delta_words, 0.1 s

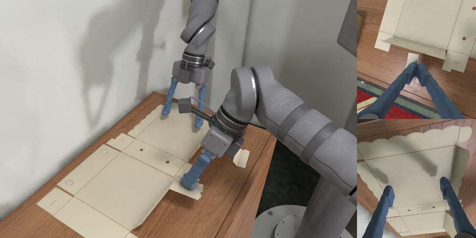R 10 583 726, -17 95 -27, 85 0 -52, 100. L 24 532 437, -43 90 -9, 38 27 89, 0. Camera 1426, 0 63 77, 100 0 0

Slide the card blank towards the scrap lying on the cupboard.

R right 48 up 21 near 6 tipaway 5 tipright 3 close 40 L left 11 up 11 near 20 cw 1
